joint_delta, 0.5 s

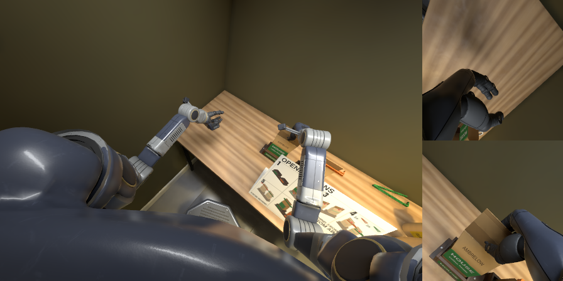R joints 31 17 -32 94 -1 -67 15, 551 -246 1021, 9 -1 -100, 98 -19 9, 0, tips 16 41 124, 22 52 126, 5 49 125, -12 46 122, -27 49 110. L joints 49 28 -67 84 42 -57 152, 583 121 1016, 74 -63 -21, 14 -16 98, 31, tips 15 -24 125, 24 -70 126, 6 -70 125, -10 -40 66, -22 -39 59. Torso joints 777. Base. Head 17 61. Camera 97 20 1621, 47 15 -87, 30 -95 0

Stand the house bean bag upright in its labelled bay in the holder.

R501499501497500504499500t500499500i500501500m500501500r500502500l500502500 L499501500499500500500501t500501500i500500500m500499500r500500500l500500500 B500500500
